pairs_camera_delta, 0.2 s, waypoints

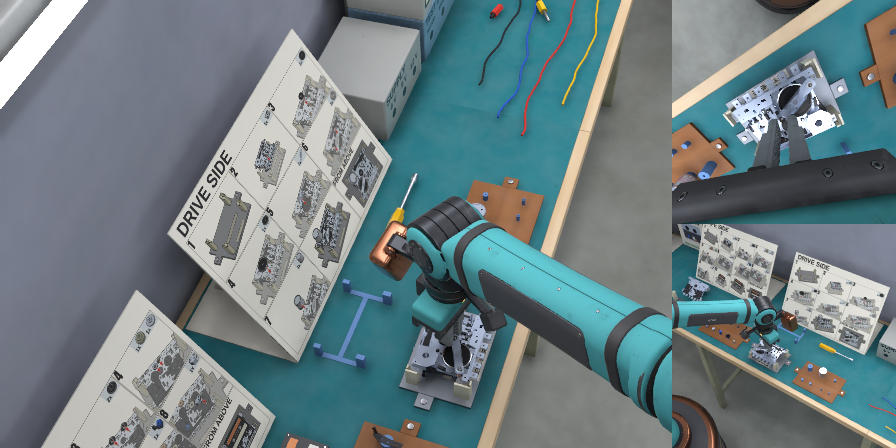R 163 154 1346, 10 61 79, -62 66 -43, 11. Camera 2014, -10 -61 -79

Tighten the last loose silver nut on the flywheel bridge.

position x=+2 y=-2 z=+1 rotation rx=+2.3 ry=+13.7 rz=+17.7 grip=-5
